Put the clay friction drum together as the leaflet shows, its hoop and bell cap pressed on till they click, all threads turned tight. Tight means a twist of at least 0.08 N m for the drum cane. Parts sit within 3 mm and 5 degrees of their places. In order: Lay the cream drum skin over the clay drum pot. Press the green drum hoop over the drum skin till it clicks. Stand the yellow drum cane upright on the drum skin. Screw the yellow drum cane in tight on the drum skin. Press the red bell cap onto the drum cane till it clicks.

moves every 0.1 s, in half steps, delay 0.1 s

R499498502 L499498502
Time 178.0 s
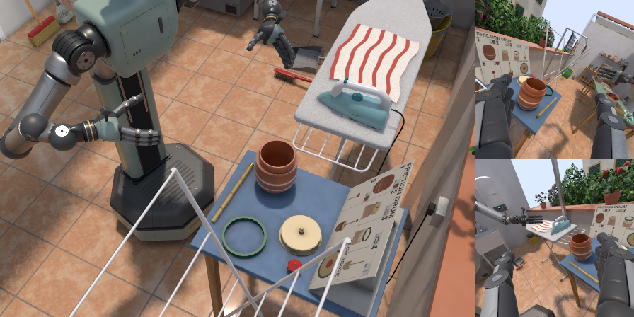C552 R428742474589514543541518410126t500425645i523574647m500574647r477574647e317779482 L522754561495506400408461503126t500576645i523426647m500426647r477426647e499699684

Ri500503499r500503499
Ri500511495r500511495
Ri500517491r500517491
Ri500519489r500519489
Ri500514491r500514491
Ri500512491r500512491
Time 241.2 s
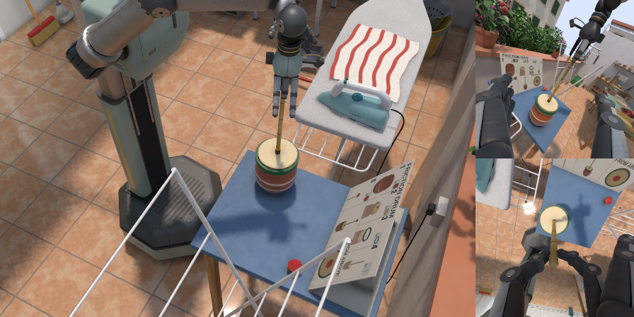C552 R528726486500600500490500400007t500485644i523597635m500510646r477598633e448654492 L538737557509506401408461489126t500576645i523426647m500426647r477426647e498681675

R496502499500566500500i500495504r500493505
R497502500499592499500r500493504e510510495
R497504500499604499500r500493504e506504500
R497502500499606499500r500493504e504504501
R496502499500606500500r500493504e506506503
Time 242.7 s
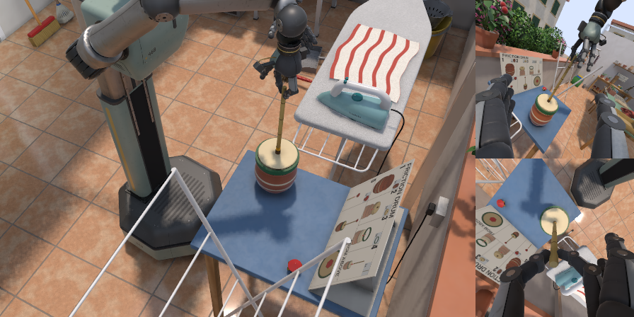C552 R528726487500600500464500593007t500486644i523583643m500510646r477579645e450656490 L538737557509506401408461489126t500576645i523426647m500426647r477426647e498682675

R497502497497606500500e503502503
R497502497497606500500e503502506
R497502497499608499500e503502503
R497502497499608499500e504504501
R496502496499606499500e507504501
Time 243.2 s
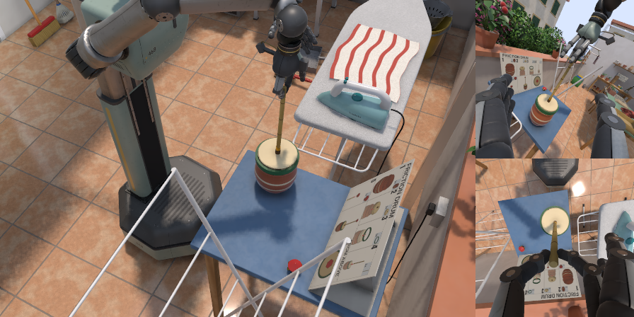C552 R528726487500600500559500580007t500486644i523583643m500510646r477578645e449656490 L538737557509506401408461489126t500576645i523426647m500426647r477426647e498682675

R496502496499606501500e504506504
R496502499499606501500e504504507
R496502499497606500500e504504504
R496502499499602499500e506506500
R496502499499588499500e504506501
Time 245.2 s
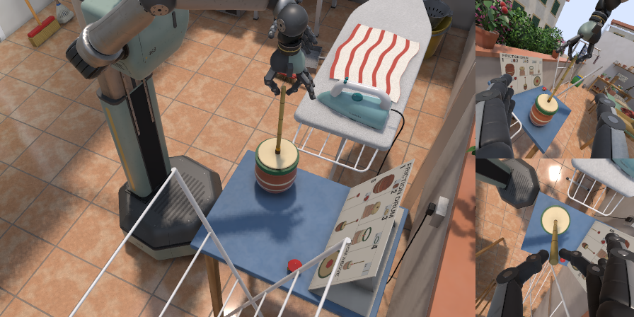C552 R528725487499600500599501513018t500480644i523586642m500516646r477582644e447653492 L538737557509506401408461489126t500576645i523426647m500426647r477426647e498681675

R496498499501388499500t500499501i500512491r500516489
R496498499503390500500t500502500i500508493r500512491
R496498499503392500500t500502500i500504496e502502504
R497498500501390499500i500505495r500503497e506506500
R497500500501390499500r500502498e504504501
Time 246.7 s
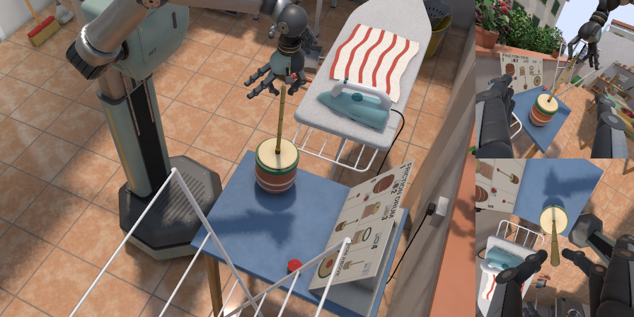C552 R528725486500600500401500484022t500479645i523598634m500519646r477603629e444650494 L539737557509506401408461489126t500576645i523426647m500426647r477426647e498682675

R496498502501388499500e507504501
R497498500501390499500e506502503
R496500499500390500500e504502504
R496500499501390501500
R496498502503408500500e503502503
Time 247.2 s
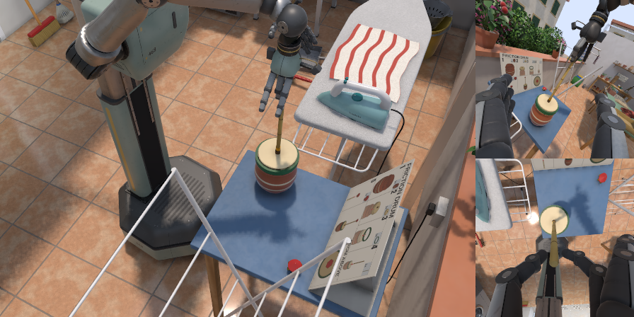C552 R528725486500600500465500406022t500479645i523598634m500519646r477603629e444650494 L539737557509506401408461489126t500576645i523426647m500426647r477426647e498681675

R494498500501430499500
R496498499501460499500e507506498
hold
hold
hold
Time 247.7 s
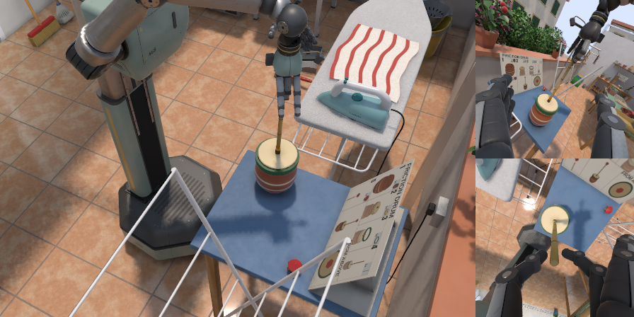C552 R528725486500600500508500400022t500479645i523598634m500519646r477603629e444649494 L538737557509506401408461489126t500576645i523426647m500426647r477426647e498682675

Rt500501500m500499500
Rt500505500m500496500
hold
R496500499500502500500m500496500
Rt500505500m500496500
R497498500500502500500m500496500
R497498500500504500500t500505500m500496500
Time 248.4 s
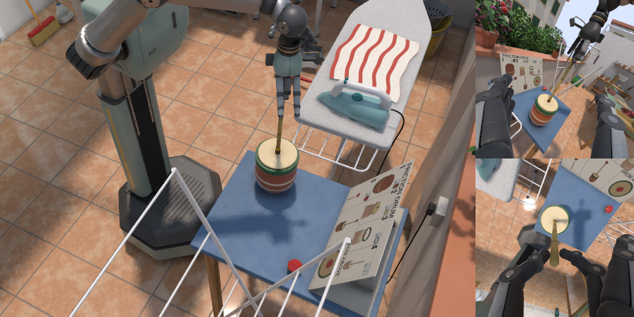C552 R528725486500600500507500400013t500484645i523598634m500514646r477603629e444650494 L538737557509506401408461489126t500576645i523426647m500426647r477426647e498681675

R496500499500508500500t500503499m500495498
R496502499500514500500t500510495i500502498m500483492r500495504
R496504499499520499500t500517491i500499501m500473485r500494505
R496504499499526499500t500520490i500496503m500471484r500494505
R496502499500538500500i500495503r500494505
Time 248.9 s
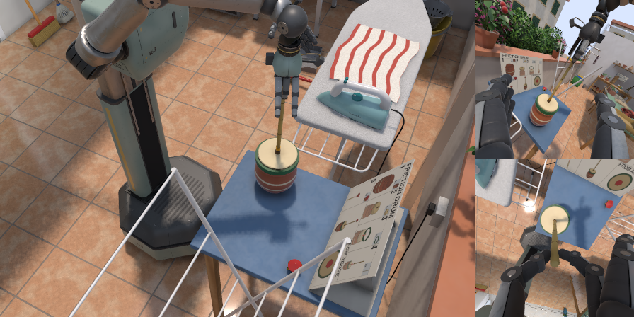C552 R528726486500600500494500400007t500487644i523596635m500512645r477598633e444650494 L538737557509506401408461489126t500576645i523426647m500426647r477426647e498682675

R497502497500568500500i500495504r500494505
R499502499499596501500i500494504r500493505
R499502499497608500500i500493504r500493504
R497502500497610500500i500495503r500494504
R496502499500610500500i500496502r500493504
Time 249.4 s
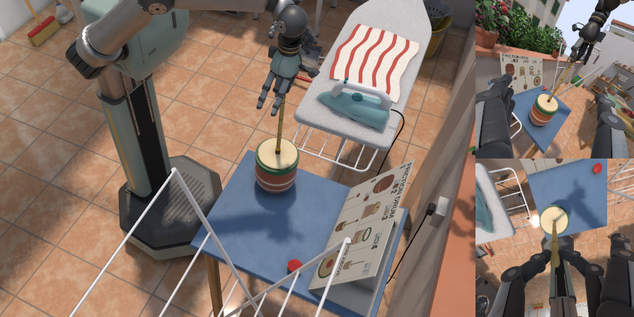C552 R528726486500600500433500426007t500487644i523588640m500512645r477590639e447653492 L538737557509506401408461489126t500576645i523426647m500426647r477426647e498682675

R496502499500610500500i500495502r500493504
R496502499497610500500r500495503e511512500
R496500499497610500500i500495502r500496502e503500506
R496500499497610500500i500496502e502500507
R496502499499612499500e504504504
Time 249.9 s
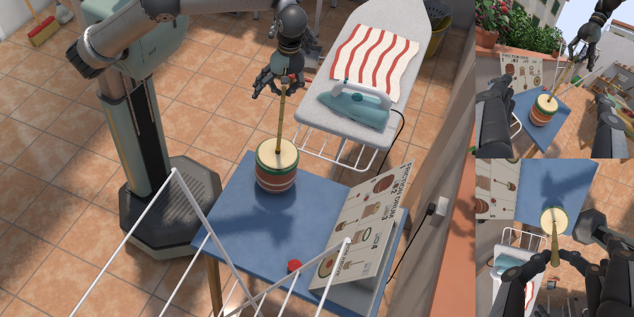C552 R528726486500600500405500530007t500487644i523580644m500512645r477582644e450656490 L538737557509506401408461489126t500576645i523426647m500426647r477426647e498681675

R497502500499610499500e506506503
R496500499500610500500r500498500e506504503
R497500497500610500500e504504504
R499500499499610499500e506504503
R497500500497610500500r500499501e504504504
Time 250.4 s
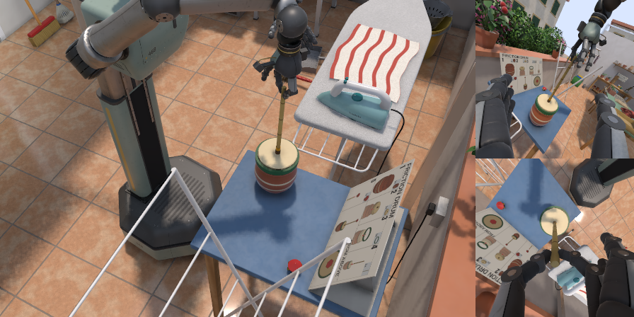C552 R528726486500600500468500595007t500487644i523578645m500512645r477579645e450656490 L538737557509506401408461489126t500576645i523426647m500426647r477426647e498682675

R496500499499610499500e504502504
R496500499499610499500e503504503
R496500499499610499500e506506503
R497500500500608500500e504502504
R496500499500610500500e504502504
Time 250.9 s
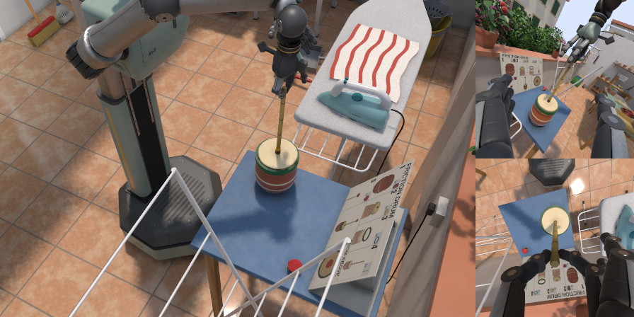C552 R528726487500600500573500568007t500487644i523578645m500512645r477578645e450657490 L538737557509506401408461489126t500576645i523426647m500426647r477426647e498682675

R496500499497610500500e506504503
R496500499497608500500e506504503
R497500500499592499500e506504503
R496500499500572500500e504504504
R496500499500540500500
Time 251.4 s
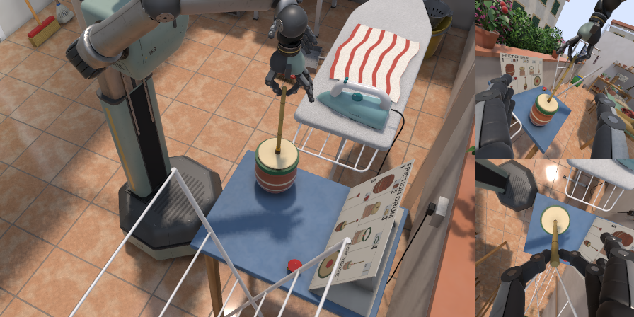C552 R528726487500600500598500481007t500487644i523578645m500512645r477578645e450657490 L539737557509506401408461489126t500576645i523426647m500426647r477426647e498681675

hold
hold
hold
R497498497t500510496m500485494
R497498497500498500500t500500501m500499500
R496498499500494500500t500499500m500501500
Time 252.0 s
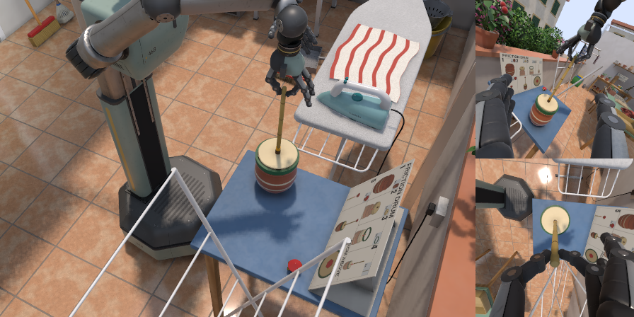C552 R528726486500600500596500470007t500487644i523578645m500512645r477578645e450657490 L538737557509506401408461489126t500576645i523426647m500426647r477426647e498681675

R494498500500482500500
R496498499501444499500t500500499m500500499
R496498499503406500500t500500499m500501499
R494498500503388500500t500497499m500504500e485480519
R496498502501386499500
